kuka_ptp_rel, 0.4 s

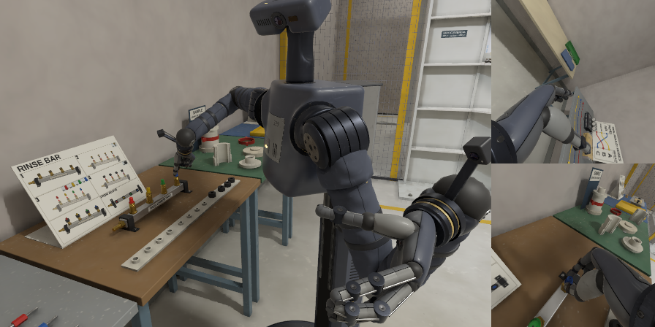R joints 100 91 -126 123 -141 91 -21, 377 -534 109, 36 -12 -93, -34 -94 -1, 6, tips 15 31 124, 16 59 126, 7 45 62, -10 42 56, -22 41 51. L joints -16 10 104 143 88 -85 85, 221 495 362, 95 -30 5, -29 -90 33, 96, tips 15 12 123, 21 -106 124, 4 -106 125, -13 -107 122, -28 -104 102. Torso joints 733. Base. Camera 385 766 575, -22 -92 -33, -97 25 -3

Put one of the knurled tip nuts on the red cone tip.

R: PTP_REL {A1 2.14, A2 2.23, A3 4.12, A4 1.90, A5 2.16, A6 3.91, A7 -4.49}
R: GRIP(20.1)
R: SET_thumb({thumb_x -0.1, thumb_y -6.8, thumb_z 0.0})
R: SET_index({index_x -0.4, index_y 11.4, index_z -0.1})
R: SET_middle({middle_x 0.1, middle_y -1.5, middle_z 8.4})
R: SET_ring({ring_x 0.2, ring_y -0.7, ring_z 8.0})
R: SET_little({little_x 0.4, little_y -1.7, little_z 6.4})
L: PTP_REL {A1 0.01, A2 0.01, A3 -0.08, A4 0.06, A5 -0.08, A6 0.02, A7 0.06}
